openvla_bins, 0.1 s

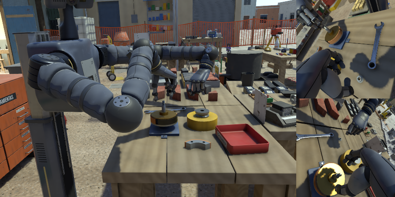R 61 -12 949, 4 96 29, 75 -22 62, 59, tips 15 9 125, 24 82 125, 6 83 126, -10 40 66, -22 39 60. L 233 -13 1151, 5 96 29, 70 -24 68, 15, tips 17 -26 106, 17 -68 107, 6 -44 74, -10 -41 66, -21 -38 59. Base. Camera 415, -5 -96 -29

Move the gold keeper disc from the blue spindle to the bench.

128 137 130 128 128 128 139 128 129 128 128 128 128 128 128 128 128 128 128 128 128 128 128 128 128 128 128 128 40 128 128 128 128 128 128 128 128 128 128 128 128 128 128 128 128 128 128
